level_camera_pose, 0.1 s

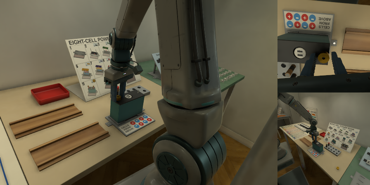R -41 358 604, 0 100 1, -60 1 -80, 35. Camera 1282, 6 48 88, 99 -12 0
R490590401500600501440501420035

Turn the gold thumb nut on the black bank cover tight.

R490589401500600501485501401035
